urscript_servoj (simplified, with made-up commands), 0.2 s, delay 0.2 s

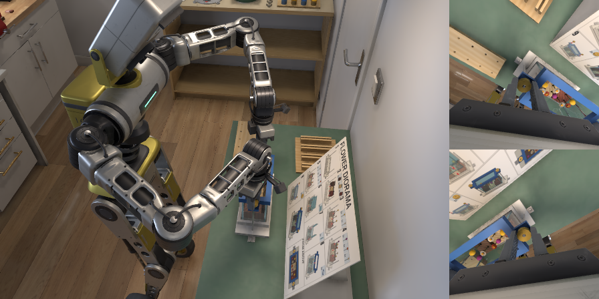R joints 74 26 -79 96 77 -96 80, 440 -77 162, -1 0 -100, -21 -98 0, 27. L joints 96 42 -106 111 -90 77 -82, 406 156 162, 0 0 -100, 51 -86 0, 26. Torso joints 465. Base. Camera 581 -750 1065, -23 67 -71, 96 30 -2
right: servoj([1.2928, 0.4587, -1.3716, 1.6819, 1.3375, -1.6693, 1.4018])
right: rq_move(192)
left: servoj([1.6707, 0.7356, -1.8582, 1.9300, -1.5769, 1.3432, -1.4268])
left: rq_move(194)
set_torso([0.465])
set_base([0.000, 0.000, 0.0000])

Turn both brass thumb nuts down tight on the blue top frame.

right: servoj([1.2918, 0.4584, -1.3705, 1.6824, 1.3358, -1.6703, 1.4162])
right: rq_move(151)
left: servoj([1.6704, 0.7357, -1.8579, 1.9301, -1.5773, 1.3434, -1.4404])
left: rq_move(150)
